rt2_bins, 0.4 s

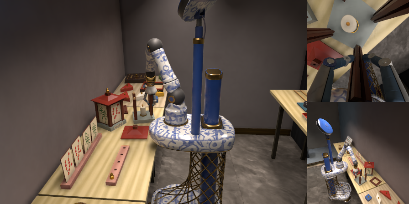R 259 -315 152, 0 0 -100, -98 -22 0, 22, tips 0 -18 145, 17 10 146, -17 10 147. Base. Camera 6 1474 920, 12 -91 -39, -99 -12 -3

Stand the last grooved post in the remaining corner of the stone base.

0 127 128 123 129 132 128 241 128 128 128 128 128 128 128 128 128 128 128 128
